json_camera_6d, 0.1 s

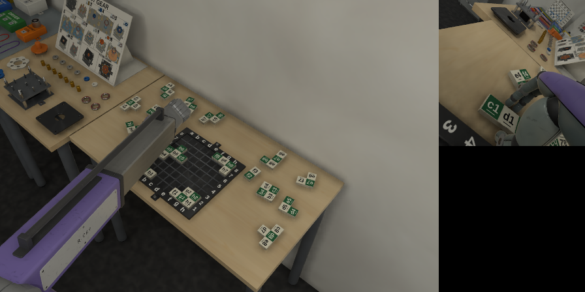R -241 -26 1482, -5 65 76, -80 -48 36, 39, tips 15 21 122, 24 74 123, 6 75 123, -8 32 78, -18 32 70. Base. Camera 1907, 2 -67 -74
{"arm": {"position": [-0.241, -0.026, 1.482], "rotation": [-0.599, 0.588, -0.543, -0.799, -0.478, 0.364], "gripper": 0.039, "thumb": [0.015, 0.021, 0.122], "index": [0.024, 0.074, 0.123], "middle": [0.006, 0.075, 0.123], "ring": [-0.008, 0.032, 0.078], "little": [-0.018, 0.032, 0.070]}, "base": [0.000, 0.000, 0.000]}

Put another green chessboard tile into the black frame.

{"arm": {"position": [-0.241, -0.026, 1.482], "rotation": [-0.599, 0.588, -0.543, -0.799, -0.478, 0.364], "gripper": 0.030, "thumb": [0.015, 0.026, 0.122], "index": [0.024, 0.070, 0.123], "middle": [0.006, 0.069, 0.123], "ring": [-0.008, 0.031, 0.078], "little": [-0.018, 0.032, 0.071]}, "base": [0.000, 0.000, 0.000]}
